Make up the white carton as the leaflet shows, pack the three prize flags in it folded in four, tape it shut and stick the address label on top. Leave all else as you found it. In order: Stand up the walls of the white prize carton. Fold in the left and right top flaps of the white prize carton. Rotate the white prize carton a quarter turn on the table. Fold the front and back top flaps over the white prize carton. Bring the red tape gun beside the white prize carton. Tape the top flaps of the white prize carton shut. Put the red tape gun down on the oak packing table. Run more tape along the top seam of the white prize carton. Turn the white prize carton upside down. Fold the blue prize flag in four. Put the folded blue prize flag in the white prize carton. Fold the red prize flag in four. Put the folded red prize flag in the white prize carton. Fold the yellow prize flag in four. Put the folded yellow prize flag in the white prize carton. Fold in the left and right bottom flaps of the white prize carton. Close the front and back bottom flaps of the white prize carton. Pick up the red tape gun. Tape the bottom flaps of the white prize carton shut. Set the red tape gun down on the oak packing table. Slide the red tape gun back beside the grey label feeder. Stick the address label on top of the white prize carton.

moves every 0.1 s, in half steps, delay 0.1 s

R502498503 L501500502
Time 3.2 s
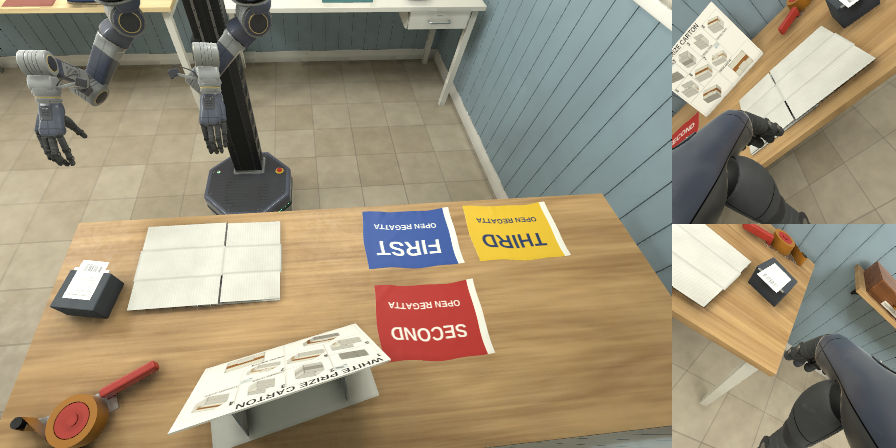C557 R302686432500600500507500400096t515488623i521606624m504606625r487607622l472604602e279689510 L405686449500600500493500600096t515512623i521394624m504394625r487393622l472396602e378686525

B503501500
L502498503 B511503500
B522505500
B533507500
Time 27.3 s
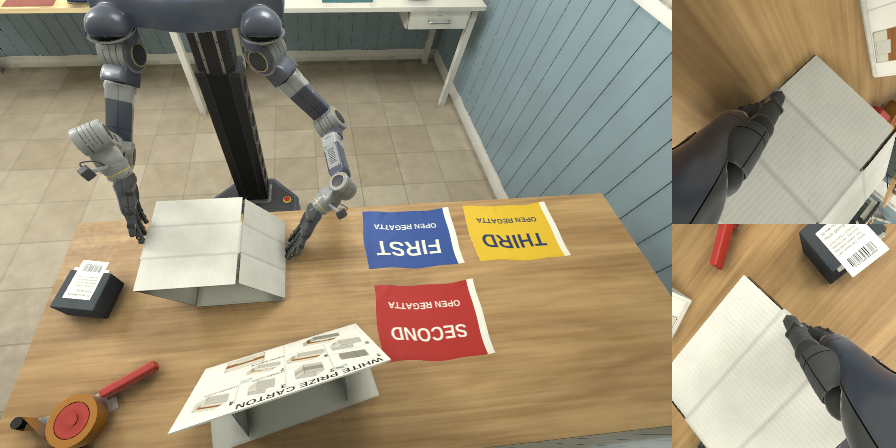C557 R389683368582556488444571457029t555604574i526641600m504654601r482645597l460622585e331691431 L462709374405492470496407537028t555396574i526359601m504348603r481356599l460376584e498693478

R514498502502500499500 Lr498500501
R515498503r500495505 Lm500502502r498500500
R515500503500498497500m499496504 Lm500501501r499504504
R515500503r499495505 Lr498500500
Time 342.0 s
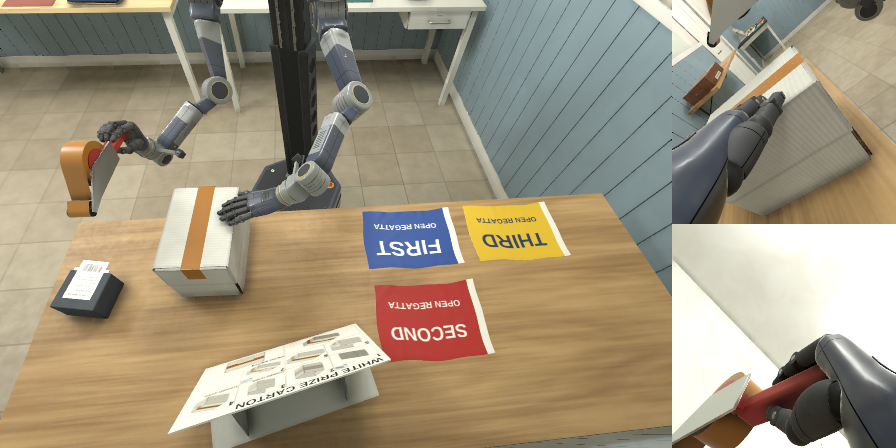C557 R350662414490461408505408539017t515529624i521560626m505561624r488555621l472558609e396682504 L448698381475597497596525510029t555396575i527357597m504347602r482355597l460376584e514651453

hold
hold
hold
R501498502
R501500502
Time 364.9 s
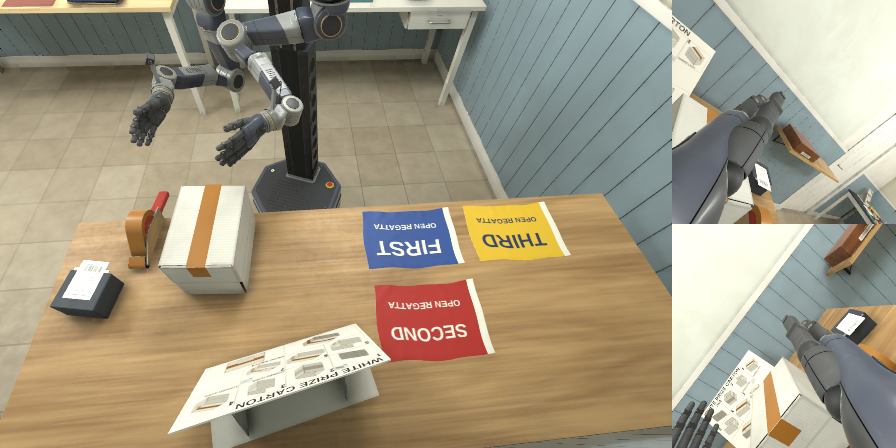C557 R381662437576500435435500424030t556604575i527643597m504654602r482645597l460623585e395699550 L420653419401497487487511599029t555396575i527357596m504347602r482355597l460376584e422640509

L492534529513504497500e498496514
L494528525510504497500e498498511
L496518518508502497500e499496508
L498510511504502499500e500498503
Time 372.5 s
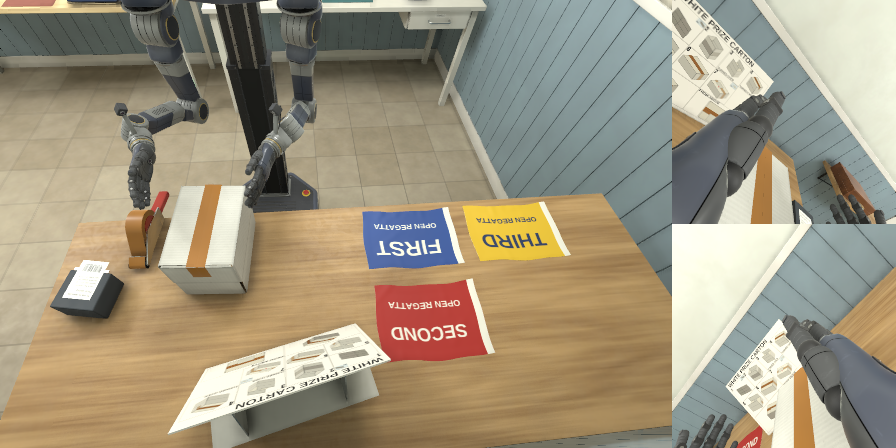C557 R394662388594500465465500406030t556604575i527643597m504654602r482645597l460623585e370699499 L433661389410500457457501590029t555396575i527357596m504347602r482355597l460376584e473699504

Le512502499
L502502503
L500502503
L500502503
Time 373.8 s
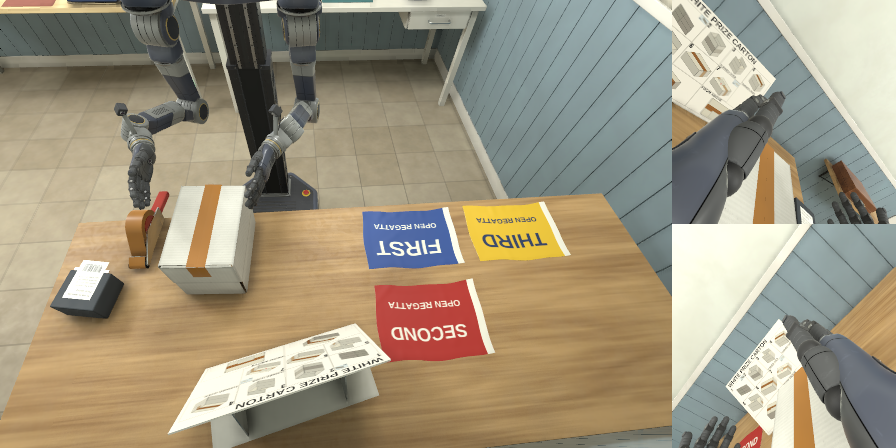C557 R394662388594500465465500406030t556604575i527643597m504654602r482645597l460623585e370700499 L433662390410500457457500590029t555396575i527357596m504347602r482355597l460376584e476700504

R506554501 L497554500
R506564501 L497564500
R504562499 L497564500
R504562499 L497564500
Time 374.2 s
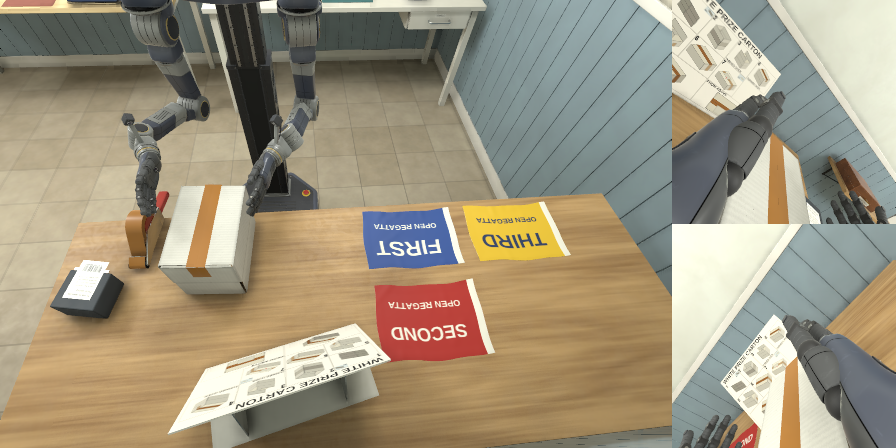C557 R395672388594500465465500406030t556604575i527643597m504654602r482645597l460623585e371699503 L433672389410500457457500590029t555396575i527357596m504347602r482355597l460376584e475699508

R506562501 L496562498
R507562500 L494562499
R512560499 L490562500
R519560498 L483560498
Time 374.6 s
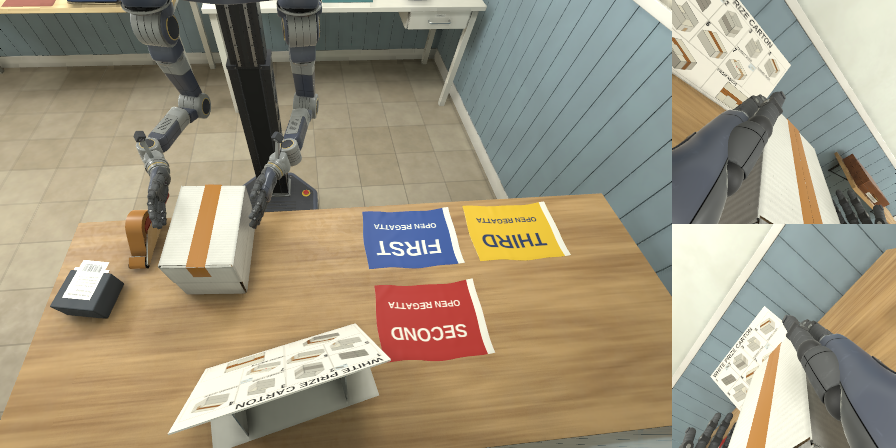C557 R396686387594500465465500406030t556604575i527643597m504654602r482645597l460623585e371699506 L432686388410500457457500590029t555396575i527357596m504347602r482355597l460376584e474699511

R522554496 L481554495
R514532499 L488532497
hold
hold
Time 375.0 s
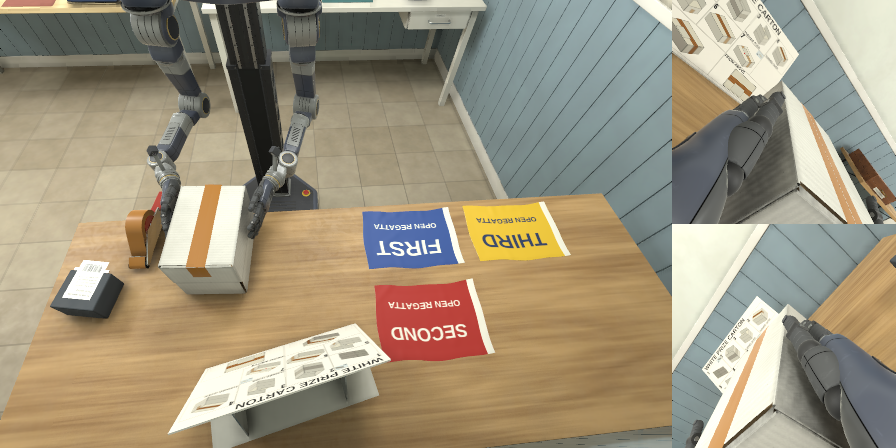C557 R400697386594500465465500406030t556604575i527643597m504654602r482645597l460623585e371699506 L428697387410500457457500590029t555396575i527357596m504347602r482355597l460376584e475699510

L500498503
hold
hold
R503498500 L498498501
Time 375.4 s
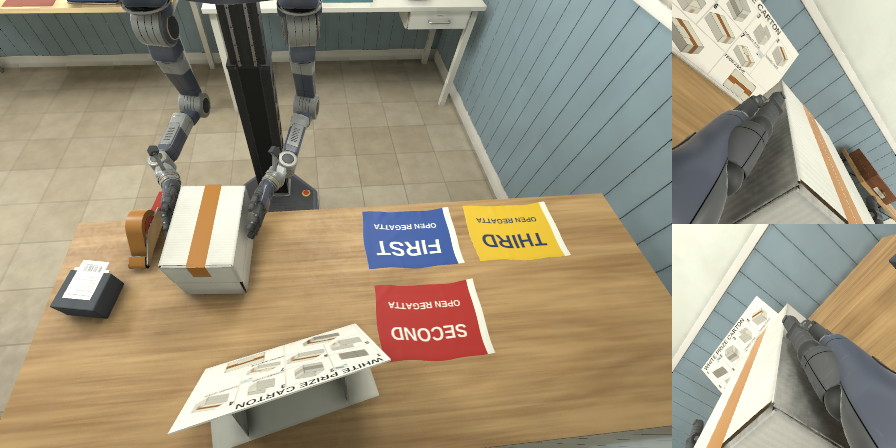C557 R400697387594500465465500406030t556604575i527643597m504654602r482645597l460623585e371699506 L428697387410500457457500590029t555396575i527357596m504347602r482355597l460376584e475699510

L498498501
L498498501
hold
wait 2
R510498503 L491498502
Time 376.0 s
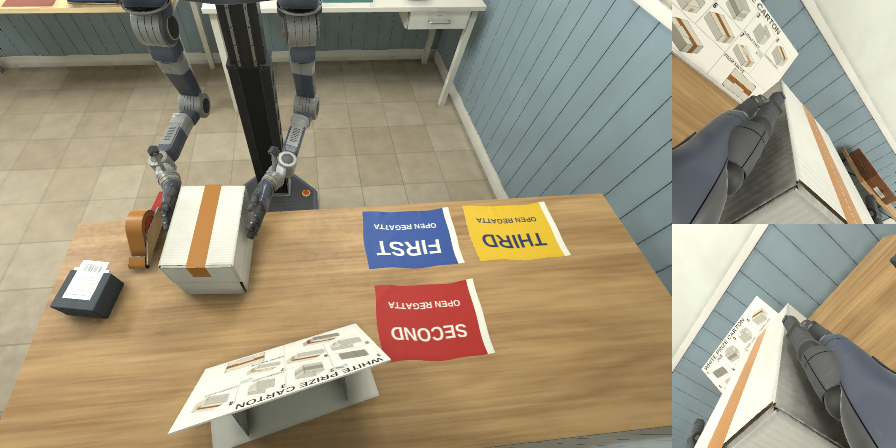C557 R401697386594500465465500406030t556604575i527643597m504654602r482645597l460623585e370699506 L428697387410500457457500590029t555396575i527357596m504347602r482355597l460376584e475699509

R520498503 L481498502
R520498503 L481500502
R514500502 L486500501
R511500502m500500499 L488498501
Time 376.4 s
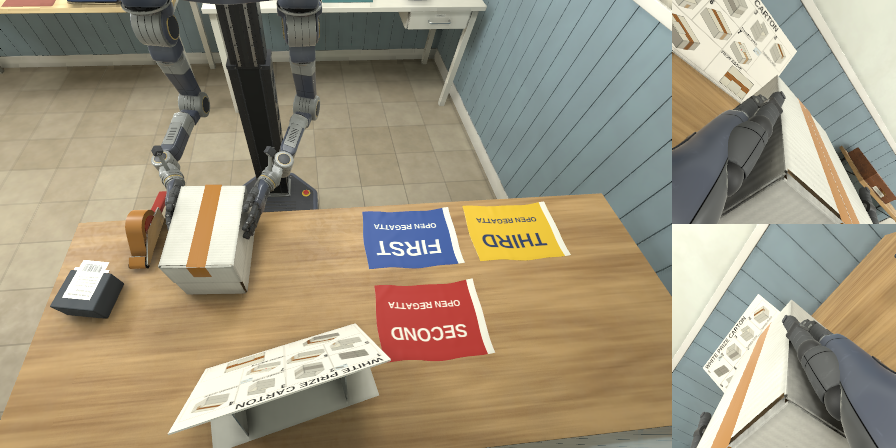C557 R404697386593500465465500407030t556604575i527644596m504654601r482645597l460623585e370699507 L425697387410500457457500590030t555396575i527357596m505346601r482355597l460376584e475699509

R512500503 L490498503i500501501
Rm500498502 Li500501502r500501501
Ri500498502m500499502 Li500501502
Ri500498503r500498502 Lm500502503r500502502
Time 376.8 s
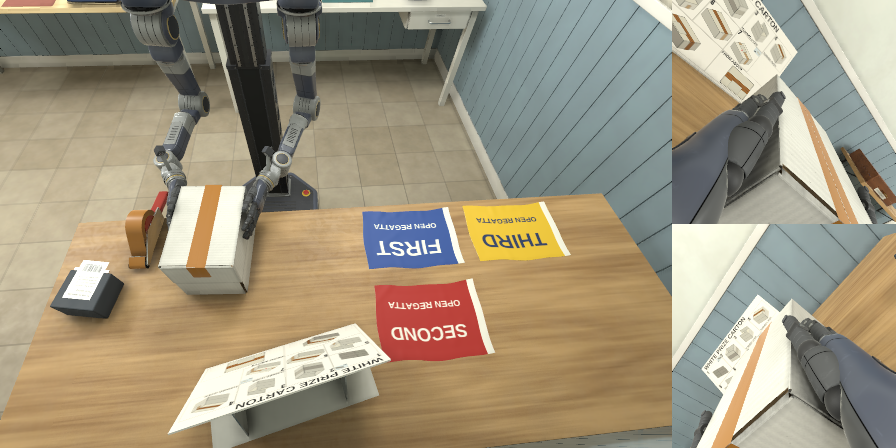C557 R404697386593501463463500407032t556604575i527645595m505655599r482646596l460623585e370699507 L424697387410500456456500590031t555396575i527355595m505345600r482354596l460376584e475699509

Ri500497503m500497504r500498503
Rm500497503r500497503 Li500502503m499503504
Ri500498503m499496504 Lm499503503
Ri500497503 Lm500504504r500502503
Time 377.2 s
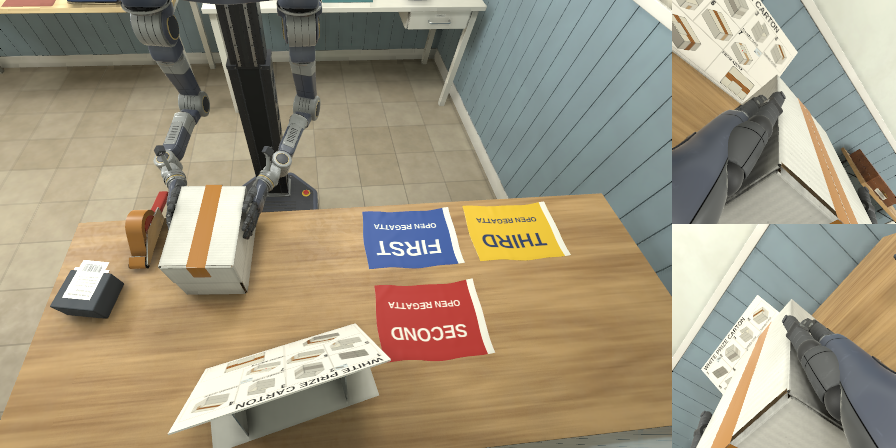C557 R404697386593501463463500407031t555604575i527644596m505655600r482645597l460623585e370699507 L424697387410500456456500590031t555396575i527355596m504345600r482354596l460376584e475699509

R510498503m499497504 L490498503i500504504m500503503
R514496505i500498502m500497504r500497503 L487498503i500505505m500504504r500503503
R517486502502496499500i499497503m500496504 L490486503503504500500i500504503r500501501
R518474501506494498500m500496505r500497504 L494474502506506501500i500502502m500504504r501502502
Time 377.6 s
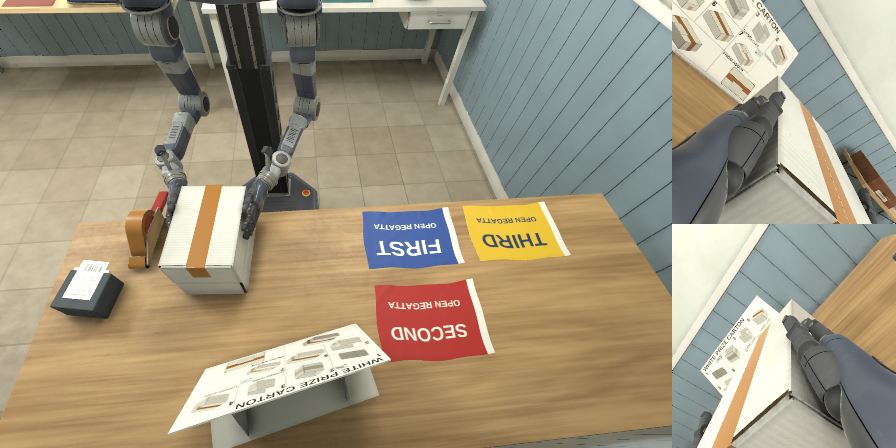C557 R405696386593501462462501407031t555604575i527644595m504655600r482645596l460623585e370699507 L424696386411501455455499589030t555396575i527356597m504346601r482355597l460376584e475699509

R519468498510492500500i500496504 L494470499508506501500m500504505
R519468498511492502500i500496505m500495505 L493470498510506500500i500503503r501503503
R518468497510494500500m500495505 L493468498511506502500i500503503
R518468497513494500500r501497504 L492468496514506502500m500505506r501504504
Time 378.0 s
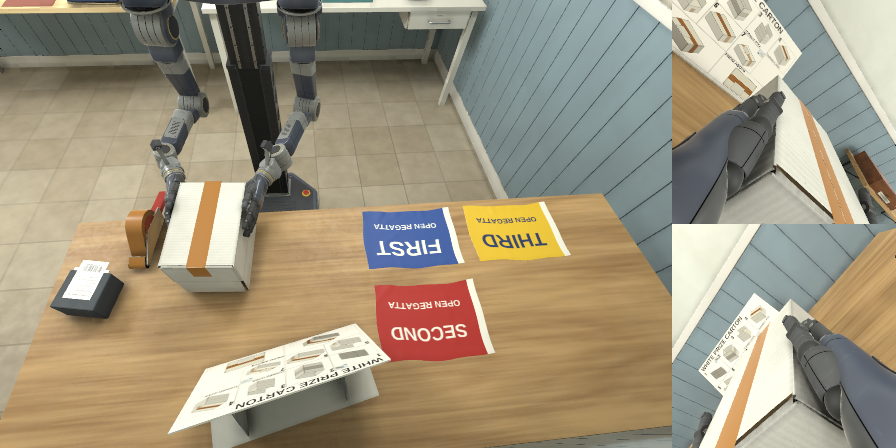C557 R406690385593503462462507408030t555604575i526644596m504654601r482645597l460623585e370699506 L425691385411503455454493589031t555396575i526356596m504345600r482354596l460376584e475699508

R520464493517492499500i501497504 L492464493518508501500i501503504m500505506
R522462489523492500500r501497503 L494460489521506501500r501504505
R523462487526492501500m501495506r501498502 L496460488524506502500
R520462487526492501500 L495462486527506502500e514496442
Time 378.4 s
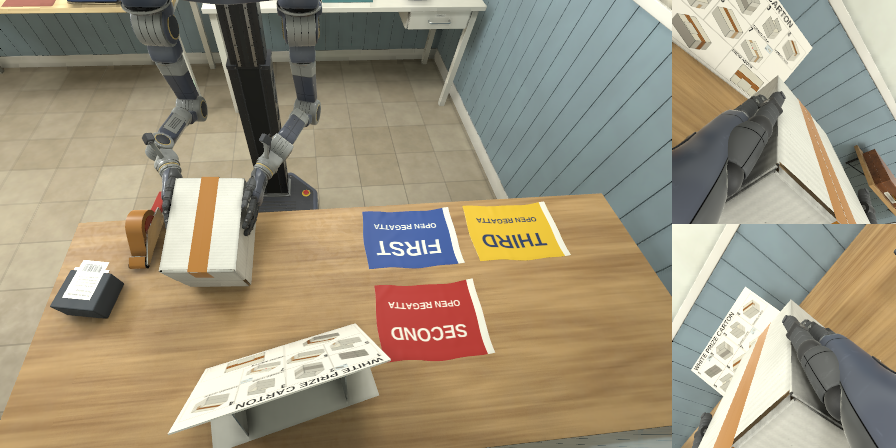C557 R407683382593509464462520410030t555604575i527644596m504654601r482645597l460623585e369699501 L427684383411509455454480587031t555396575i527356596m504345601r482354596l460376584e476700503

R522466486524492499500r501497504 L496464485525506503500i500504504
R523468487524494499500r500496504 L499468486524506502500
R523468487526494501500i500496504m500494507r500497504 L497468487524506502500
R522470486524492499500r500497503 L495470486525506503500i500503504
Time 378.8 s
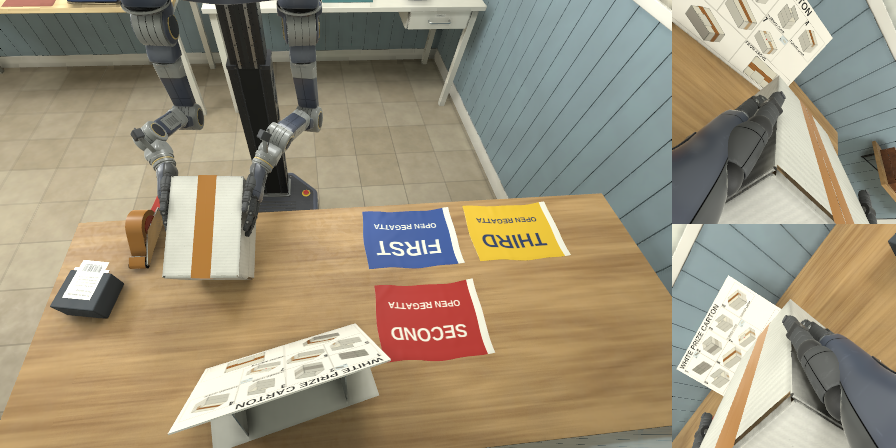C557 R410676378592517466462539416030t555604575i527644597m505654601r483645597l460623585e369699485 L429676378411518458454461580030t555396575i527357596m504346601r482355597l460376584e479698487

R521474484524492499500 L496474485525506503500i500504505
R521478484524494499500m499495505r501493507 L498478484524506505500
R523478485524494499500i500497503r500497502 L495480484524506505500
R523480485524492499500m500496504r500498501 L496482485525506503500
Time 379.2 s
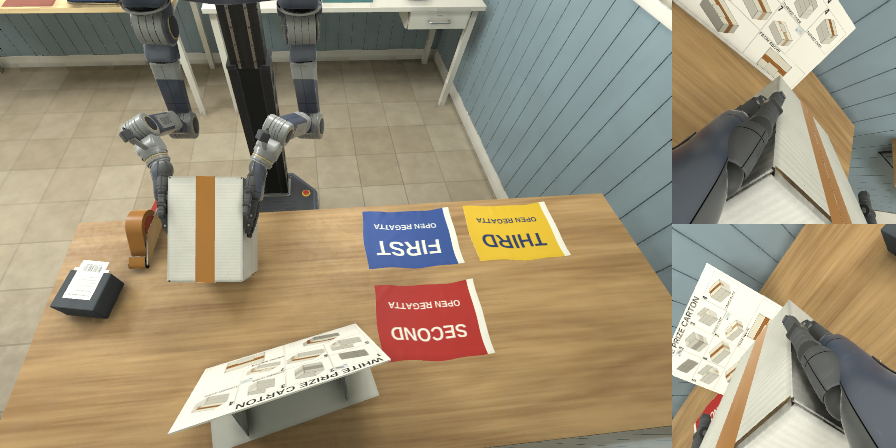C557 R411672374592523469461552423029t555604575i527642598m504653603r482643600l460623585e369696474 L431672374411523461454448572030t555396575i527356597m505346601r483355597l460376584e480695477

R523482485525492496500i500498502m500496504r500499500 L496484485524506505500i500504504r500505505
R523486485525494496500r501499500 L495488484525506506500
R523488485523494497500r501498499 L495490484525506506500
R522490483523494497500i500498502r501499499 L495492484525506506500
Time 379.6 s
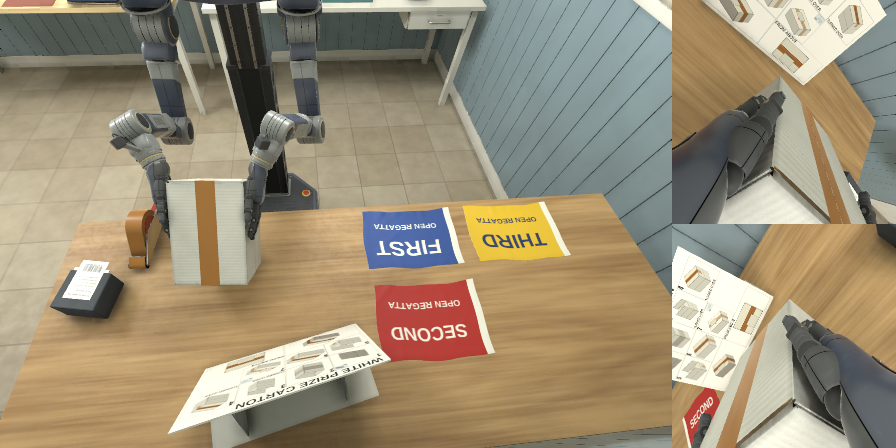C557 R413669369592530475461566436030t555604575i527643597m504653602r482645598l460623585e370689458 L433670369411530466455434560030t555396575i527357597m505346601r482355597l460376584e481687462

R522494483525494496500r500499499 L498494484525504506500
R523496485525494496500r500498500 L498496484525504506500m500504504
R522500483525494496500 L498500484525504506500
R521502484525494496500m500494507r500498501 L498502484525504506500m500505504r501504505
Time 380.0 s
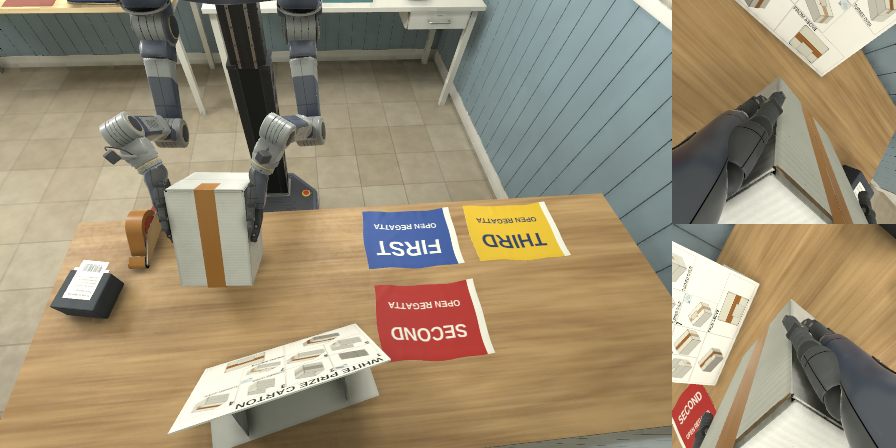C557 R415669365592534481461576448031t555604575i527644596m504654600r482645595l460623585e371683450 L435670366411534471456424547030t555396575i527357597m504346602r482355597l460376584e482681455

R521504484525494496500i500496505r500498502l501497503 L498504484523504507500m500505505
R521508484525496496500m500493508r500498503l500499500 L498506484523504507500
R522510486525496496500l500498501 L498510484523502507500
R522512486525496496500r500498503l500501499 L497512482523502507500m500506506
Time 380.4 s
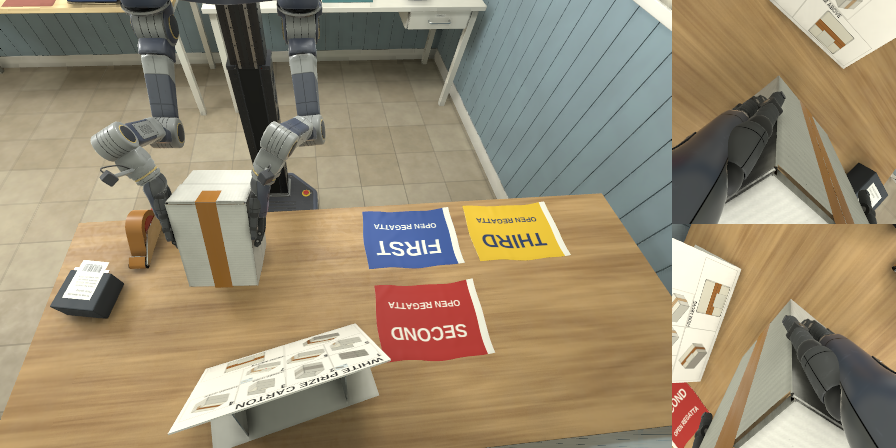C557 R417671360592538489460584463031t555604575i527644596m504654601r483644596l460622586e372675441 L437672361410538478457416532030t555396575i527357597m504346601r482355597l460376584e482674447

R521514484525496496500m500493508r500498503l500501499 L498516484525504506500r501504504
R521518484525496496500m500492508r500498504 L498518484523502507500m499507507
R522520486525498496500 L498520484523502507500i501503504
R522522486524498495500i500495505r500497504 L498522484523502507500m499507507
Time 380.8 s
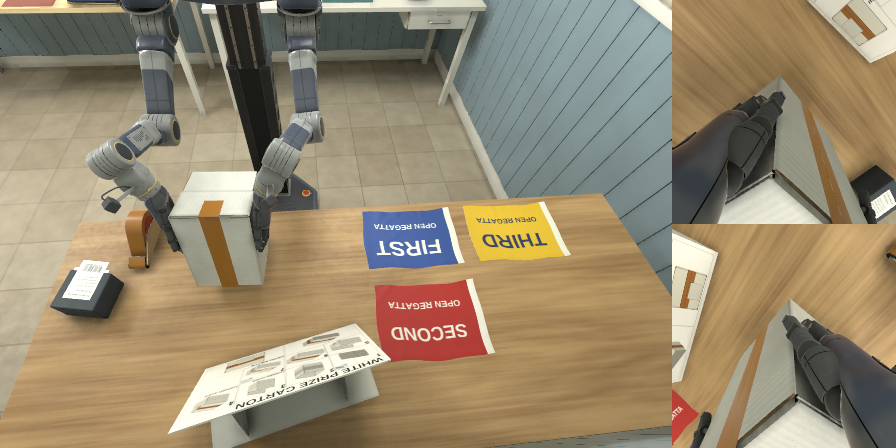C557 R419676356591541497459589479030t555604575i527644596m504654601r482645597l460623585e374667435 L439676357410541486457411516029t555396575i527357597m504347602r482355597l460376584e481666441

R522530486524498495500m500492508r500497504 L499530486523500507500
R522536489524498495500r500497504 L497536487523500507500i500503503m499507508
R521534494518498494500i500496505 L497532492516500508500i500502502
R520524500511500494500m500493508r500498502 L494524499509500508500i500502503
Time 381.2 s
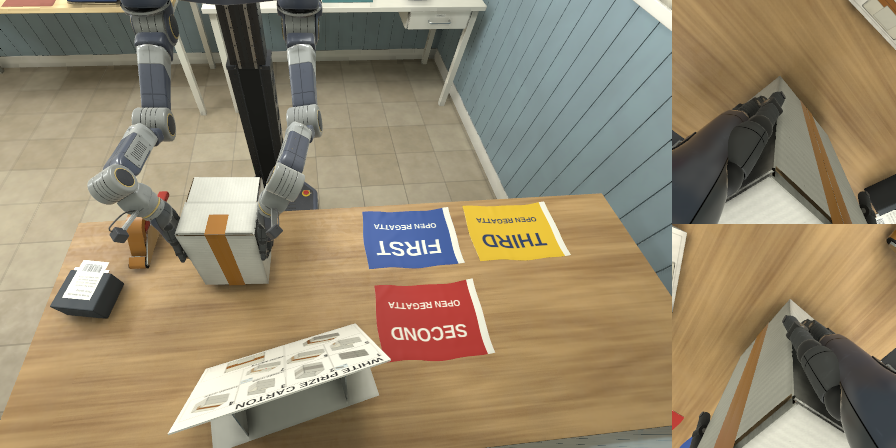C557 R421684353591542505458591495030t555604575i527643597m504653602r483644598l460623585e376657429 L441684353410542493458409500030t555396575i527357597m504347602r483355597l460376584e480656435

R518510504 L492512503m499506507r500504505
L489506506i500502502
Li499505505
Ri500496504r500499502 Lm499505505r499503503
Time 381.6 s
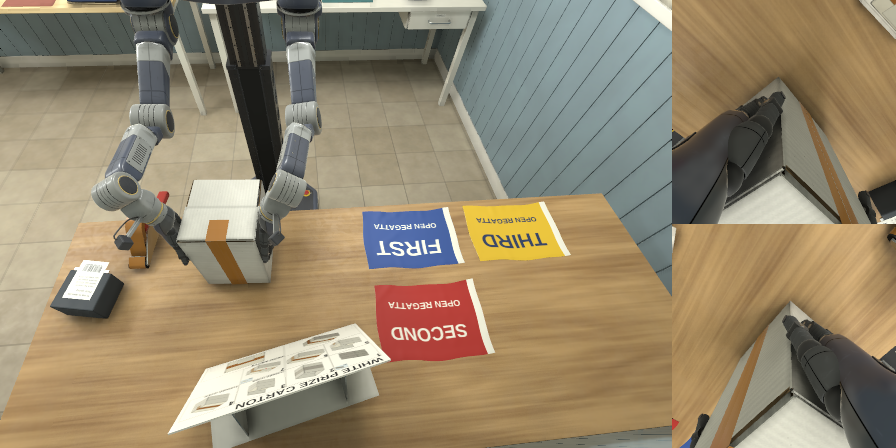C557 R422686352590543505457590497030t555604575i527644597m505653602r483644598l460623585e377653427 L441686353410542494458409498029t555396575i527357598m505347603r483356598l460376584e480653434

R512502506 Li499501501r499504504
R502502506m500493507 L499502506i499501501r499503502
R491502504r500497503 L509502506
R485500504r500497504 L518502507i499500500r499501501
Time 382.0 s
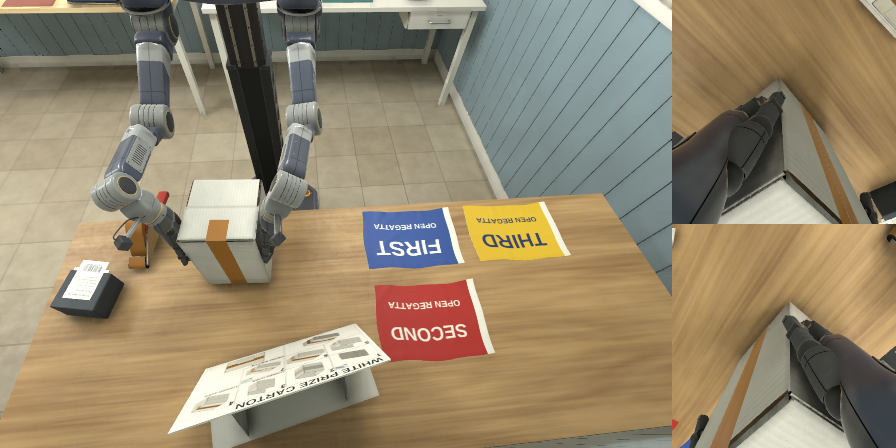C557 R421686352590542506458591497028t555604575i527642599m505651604r483644599l460623585e377653427 L442686353409542494458409498028t555396575i527358599m504349604r482358600l460376584e480653434

R481498505500500493500r500501498 L520500507i500499498m500502502
R486496511486500495500i500502498r500503497 L515496513487500503500i500498498m500499499r500497498
R493494520474500495500i500503496m500504496 L505494524474500499500m500496496r501497497e522570539
R496494528469500496500i500503497m500506494 L499494528469500499500m500496496e520574545
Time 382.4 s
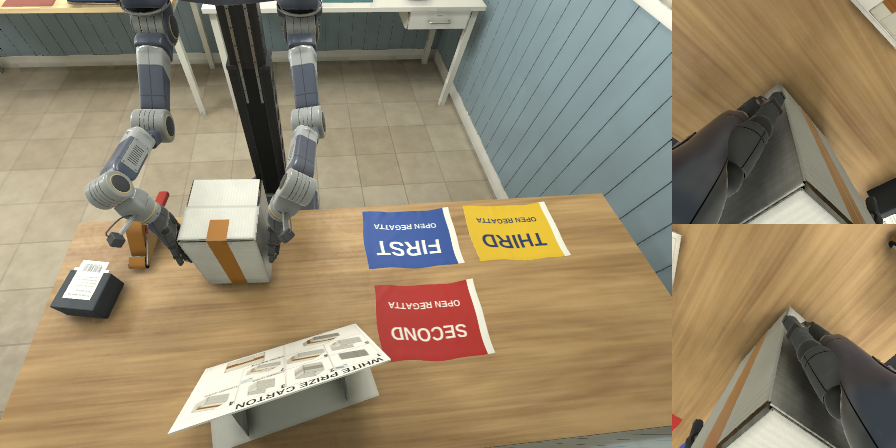C557 R418686353592540503460591491025t555604575i527641600m504647609r483645598l460623585e374658429 L446686355409539491460408504028t555396575i526357597m504350606r482356599l460376584e483657436

R496494528469500496500m500506494r500501498 L498494527469500499500m501497497
R497498525469500496500 L498498524469500499500r500501500
R498500524469500496500e487550545 L498500524469500499500r500501500
R498500524470500497500r500501498 L498500524469500499500r499497496
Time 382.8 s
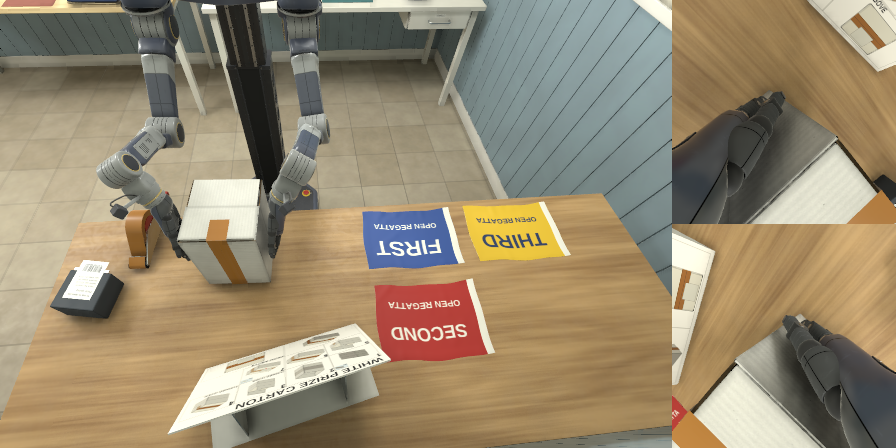C557 R418685358593537494463587469030t555604575i527643597m504653602r483644599l460623585e373674440 L445685360409538482459413526030t555396575i526357597m505347602r483359603l460376584e486673447

R498502524469500499500 L497502525469500499500r499495494
R498504524468500497500 L497504525470500500500
R498506524469500496500 L498506524470500500500
R497508522470500497500 L500508523469500499500
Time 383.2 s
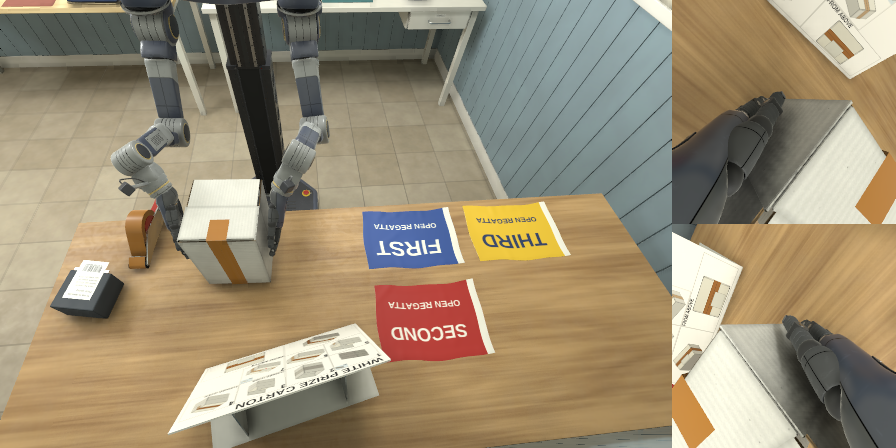C557 R417686363593533485464578449030t555604575i527643597m504654602r483642601l460623585e371685452 L445686364409533473458422546030t555396575i526357597m505346602r483358601l460376584e485684459

R499508521470500497500 L499508521470500497500
R499510521469500496500 L499508521470500497500
R499512521468500497500 L499510521469500499500r500501500
R497512520469500499500 L499514521469500499500r500497496
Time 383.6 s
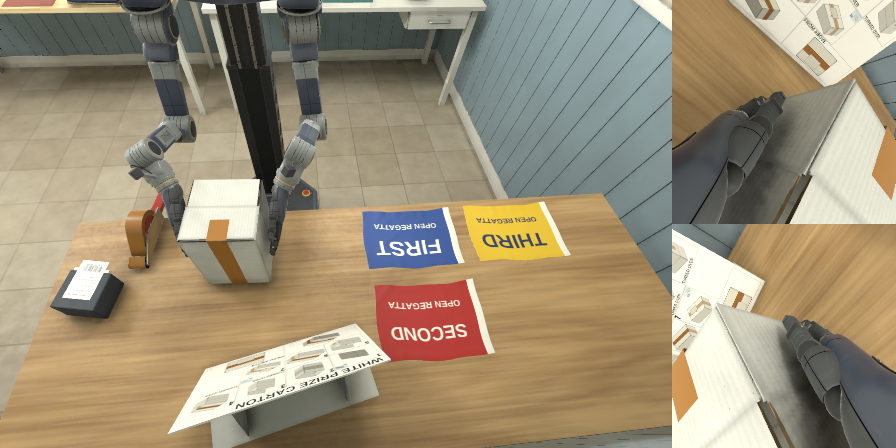C557 R417688367594527478465564432030t555604575i527643597m504654602r483642601l460623585e370692465 L445688368410528466456436563030t555396575i526357597m505346602r483358601l460376584e483692472

R499512518470500497500 L499514518469500499500
R499514518470500497500 L499514518469500499500
R499516518469500496500 L498516517469500499500
R499518516468500497500 L499516516469500499500
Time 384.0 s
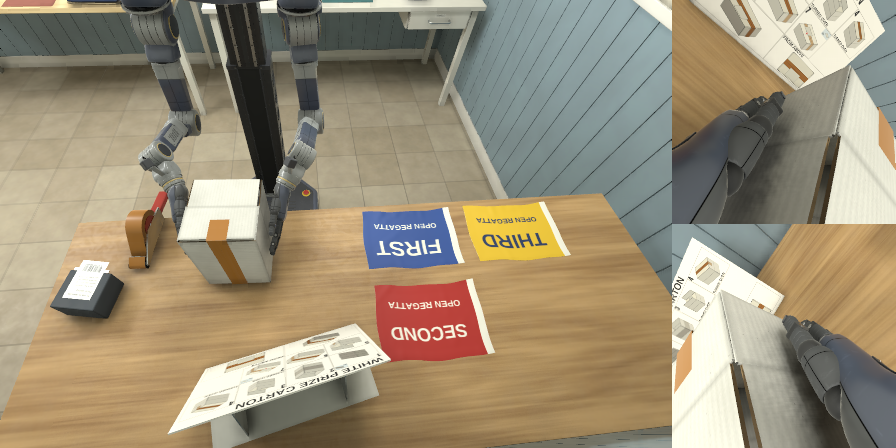C557 R417691371594520473466546418030t555604575i527643597m504654602r483642601l460623585e370697478 L445691372410520461456453577030t555396575i526357597m505346602r483358601l460376584e480697485

R498520514469500499500 L499518516469500499500
R498520514470500497500 L498520514469500499500
R500518513469500496500 L498520511469500499500
R498520511469500496500 L498520511469500499500
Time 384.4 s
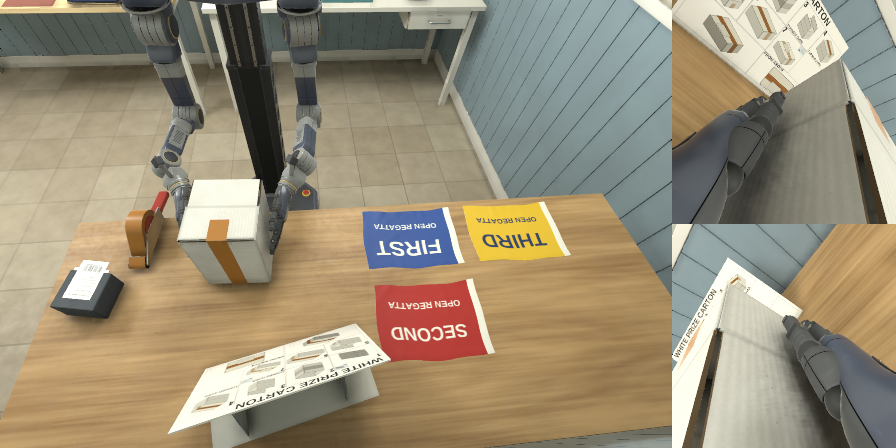C557 R417695373594511469467526409030t555604575i527643597m504654602r483642601l460623585e369699489 L444695375410511457456474586030t555396575i526357597m505346602r483358601l460376584e478699496

R499522508469500499500 L500522510470500497500
R500522507469500499500 L500522507470500497500
R500522507470500497500 L499522506470500497500
R509512506482500499500 L491512504482498499500
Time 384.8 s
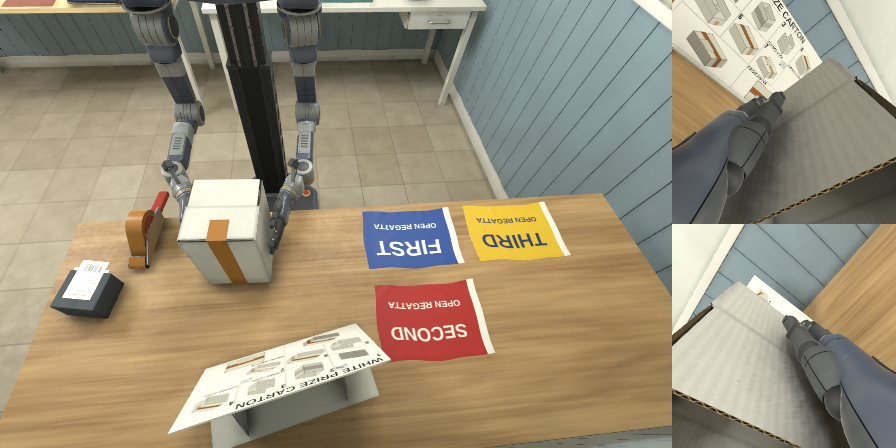C557 R416699375595502467467505406030t555604575i527643597m504654602r483642601l460623585e369699493 L444700376410502456455495589030t555396575i526357597m505346602r483358601l460376584e477699500

R521500504 L480502503493498500500
R524496505 L476498501
R518498504r499502497 L480498500
R518498504m500501499r499502497 L483496501
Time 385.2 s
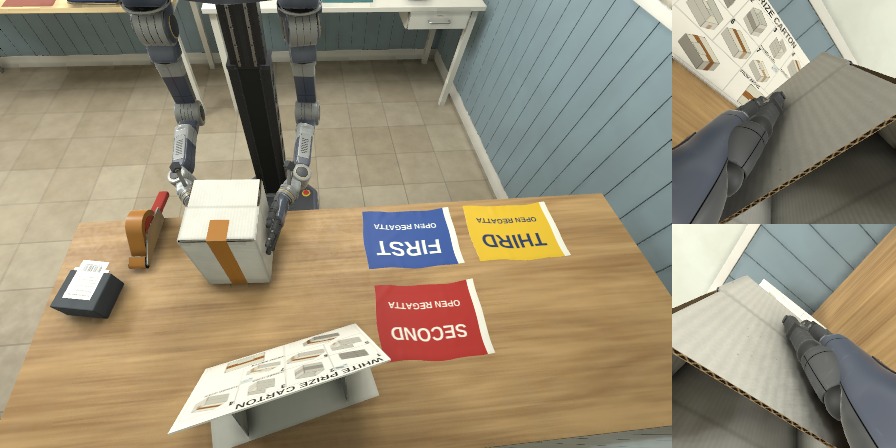C557 R420700375594500467467500406030t555604575i527643597m504654602r483644599l460623585e369699493 L441701376411500454454500589030t555396575i526356597m505346602r483356599l460376584e476699500

R518498504i499500500m500499500 L484496502i501499499m499499499r499499498
Rr499501498 L485496504i501499499
R512498506499496498500m500498502r499501498 Li501500499m500500499r499500499
Ri500499501 Li500501501m500501501r500503503
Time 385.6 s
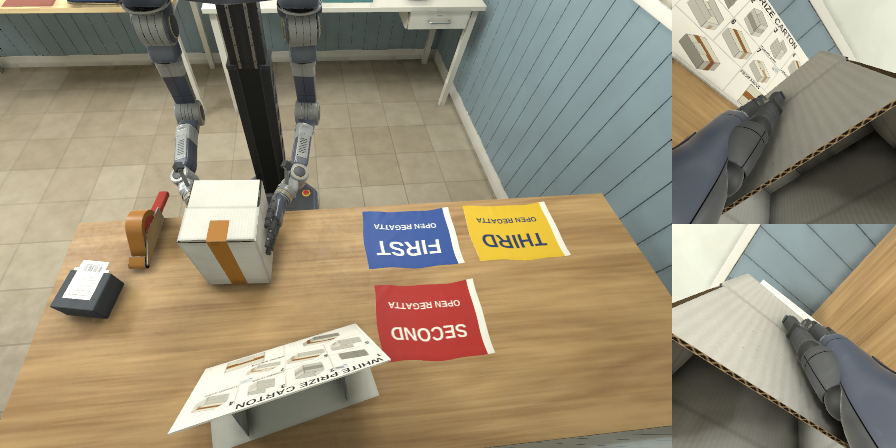C557 R421700375594501465465500406031t555604575i527645595m504655600r482646597l460623585e369699494 L440701376412500453453500588032t555396574i527355595m504344600r482354597l460376584e476699501

Rr500500499 Li500501501m500502502r500501499
Ri500498502m500497503r500500498 L488498504t501500500i500502501m500502502r500500498
Ri500497503m500497504r500499499 Li500500499m500501500r500500497
R511496504m500497504r499500498 L488496504i500501500m500502501
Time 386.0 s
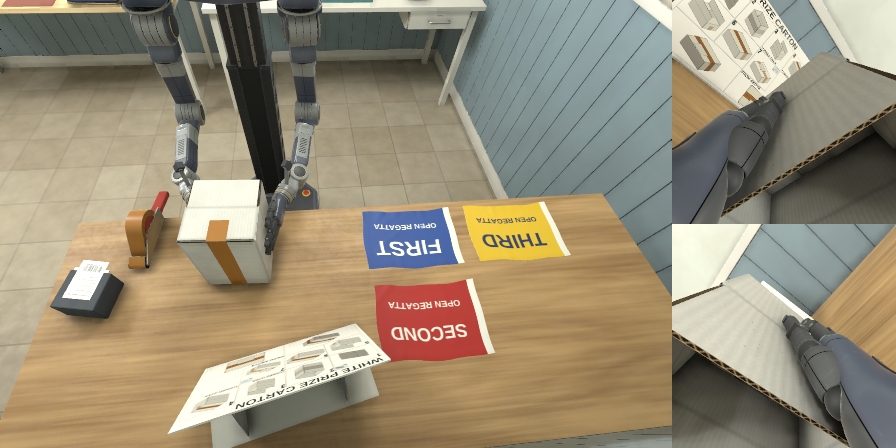C557 R421700375594500465465500406031t555604575i527645595m504655599r482646596l460623585e369699494 L440701376412500452452500588030t556396575i527357597m504346602r482354597l460376584e476699501

R514486505503494500500i500497504r499501497 L490486503503508500500m500500499
R516474505507494500500m500496505r499502496 L492474503506508501500t501500500i501500498m500502500r500501500
R519466505513492500500r500502495 L495464504511508502500m500501499r500501502
R518460504518492501500i500496504r500503494 L495460504518506501500t499500500i501500498m500501499r500500502
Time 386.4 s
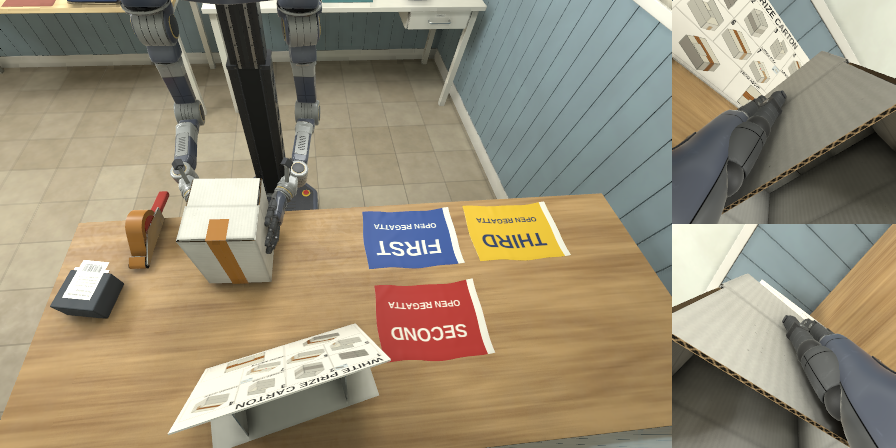C557 R422697375594502465465504407031t555604575i527645595m504655600r482647596l460623585e369699494 L441697376412501453453496588031t557396574i527355595m504345600r482355595l460376584e476699501

R518462501521494501500m500495506r499503493 L496464501523506500500i501501499m501502499l500501500
R518470501524496502500i500495505m500494506 L497470500524506502500i501502501m501501500
R518476501527494502500t500500499r500499501l500500501 L499474498524504502500i501502503m501503502
R518478501526494501500m500494506r501498504 L498476497524504502500t499500501i500502503m500502503r500502503
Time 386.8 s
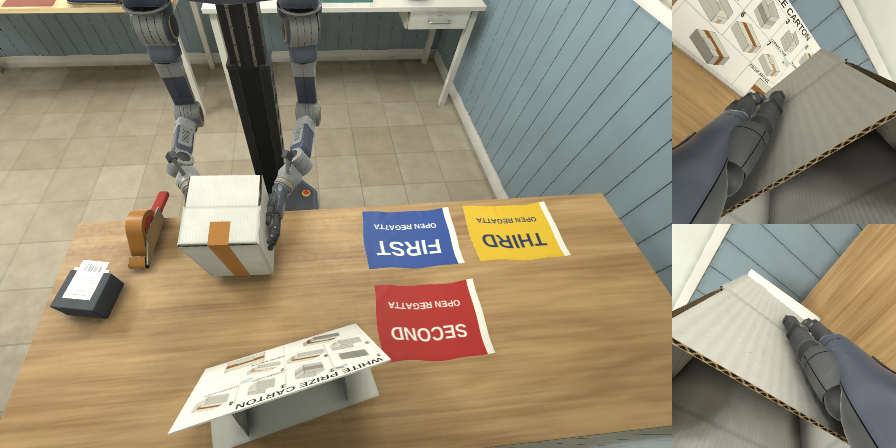C557 R423691374594508466465519408031t555604575i527644595m504655600r481649590l460623585e369699491 L442691375412508454453481586031t555396574i527356593m504345597r482353595l460377585e477699499

R518480501526496501500i500495505m500494507 L498478497525506503500i500502503m500502504
R518482501527496502500t501500500i500495506r501496505l500501499 L498480497525506503500t498500501i500502503m500502504r501502504
R518482501524494502500m500493507l500500499 L498482497524504502500t499500501i500502503r501503505l501500499
R519484498524494502500i500495506m500493508l499501498 L498484497524504502500t500500501i500503504m500503504r501503504l501500499e518492458
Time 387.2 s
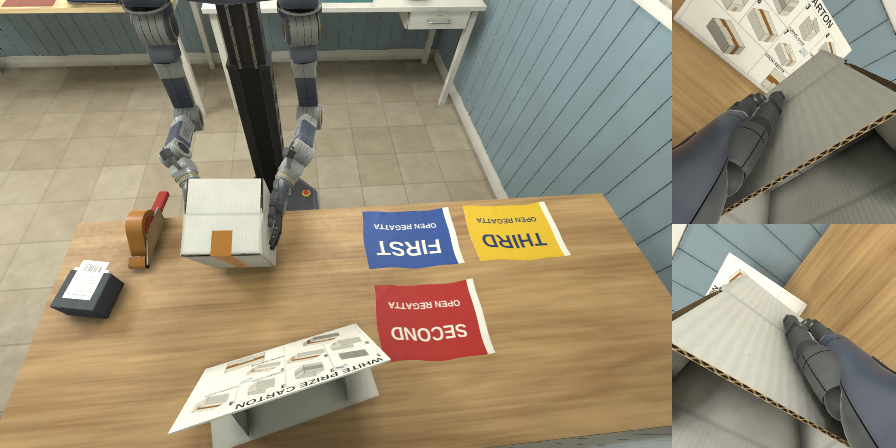C557 R425687373593517468464537415030t556604574i527644596m505654601r482646596l460624585e370698484 L444687374411517457454462580030t555396574i527356595m504346599r482354596l460377586e479698491

R519486498526494501500l500499500 L498486497525504503500l501500498
R520490500527494499500 L498488497525504503500m501503504l500499497
R518492501526494498500m500493507r500498502 L498490497525506503500t499500500i501501502m501504506r501503504l500498496
R518492501524494499500 L498492497524506505500t501500500m501505506r501502502l500498495
